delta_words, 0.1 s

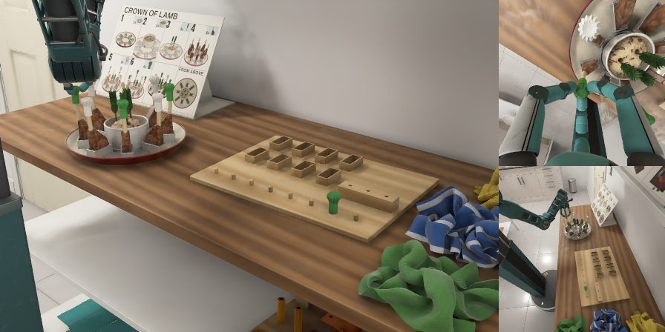R -424 395 1388, -3 100 -1, 82 2 -58, 19, tips 0 -18 152, 16 9 152, -15 9 152. Base. Camera 1415, 0 40 92, 100 1 0

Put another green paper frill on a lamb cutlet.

R down 6 tipaway 0 close 15t500508497i490494494m511493494 B500500500
